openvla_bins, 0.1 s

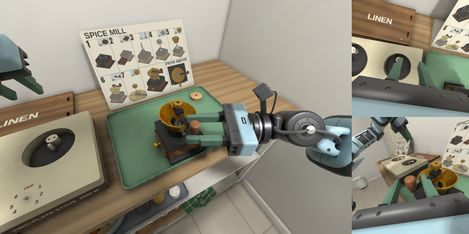R 37 26 324, -99 3 15, 8 -73 68, 50. L -327 -56 305, -23 27 93, 90 -32 31, 37. Base. Head -2 46. Camera 418, 0 -69 -72

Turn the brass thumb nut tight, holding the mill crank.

128 128 128 128 128 128 116 128 128 128 128 128 128 86 128 128 128 128 128
